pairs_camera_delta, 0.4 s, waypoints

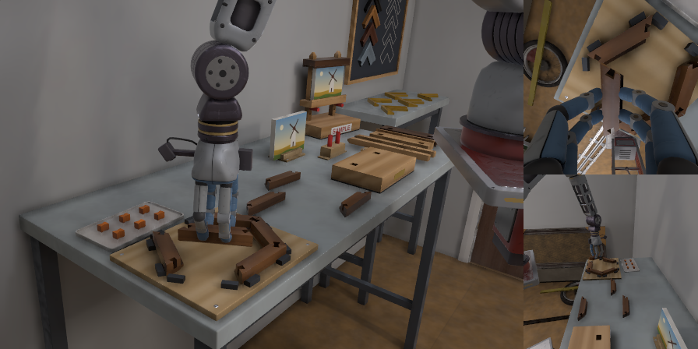R -73 85 754, -5 93 35, 8 -35 93, 21, tips 18 -18 146, 18 19 146, -18 18 146, -18 -18 146. Base. Camera 1252, 5 -94 -35

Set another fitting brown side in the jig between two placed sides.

position x=-14 y=+32 z=-21 rotation rx=-0.2 ry=+1.8 rz=+0.8 grip=-15 thumb thumb_x=+0 thumb_y=+12 thumb_z=-5 index index_x=+0 index_y=-18 index_z=-7 middle middle_x=+0 middle_y=-19 middle_z=-7 ring ring_x=+0 ring_y=+19 ring_z=-8 | base forward=+0 left=+0 turn_left=+0.0
